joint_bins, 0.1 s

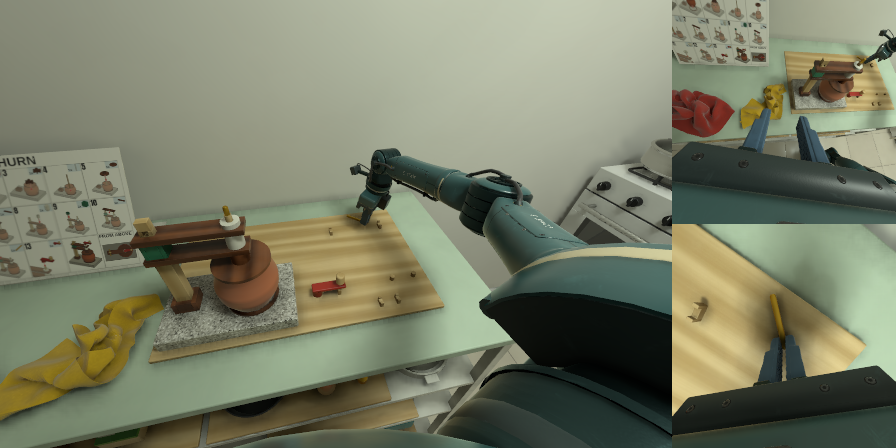R joints 68 47 -71 46 -96 71 -31, 594 -464 25, 19 9 -98, 43 -90 0, 7. L joints 67 78 -23 124 -77 85 12, 400 279 390, 57 -41 -71, -58 -81 0, 36. Torso joints 440. Base. Head -32 39. Camera 102 -46 520, 66 -42 -63, -54 -84 0

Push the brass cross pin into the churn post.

132 132 128 135 127 133 132 0 128 129 128 128 128 128 128 83 128 128 128 128 128 128
